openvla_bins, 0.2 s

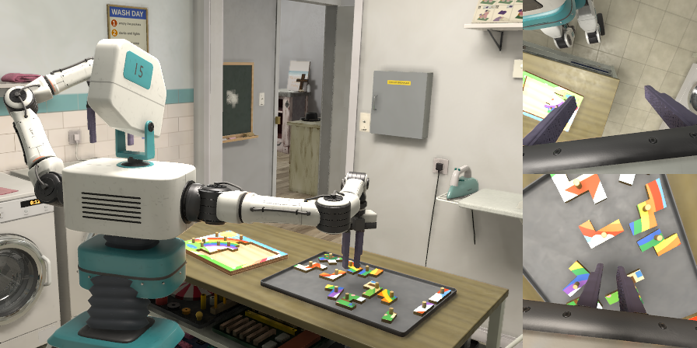R 276 277 1690, -3 98 22, 97 -2 23, 26. L -500 -112 1836, -2 98 21, -97 -7 25, 128. Base. Camera 697, 2 -98 -21

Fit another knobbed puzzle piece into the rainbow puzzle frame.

158 135 112 128 128 128 51 128 128 128 128 128 128 255 128 128 128
